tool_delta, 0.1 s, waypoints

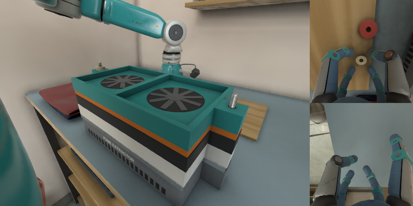R 313 18 43, 0 100 0, 100 0 10, 20, tips 0 -20 123, 75 0 122, 0 14 124, -32 0 123. L 53 219 471, 0 100 -1, 7 -1 -100, 43, tips 0 28 123, 29 0 123, 0 -28 123, -28 0 123. Base. Head 47 27. Camera 247, 0 45 89, 100 0 0

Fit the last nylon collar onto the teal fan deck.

R500500500501500499501t500500500i500500500m500500500r500500500 L500500504500500499501t500500500i500500500m500500500r499500500 B500500500 E499500
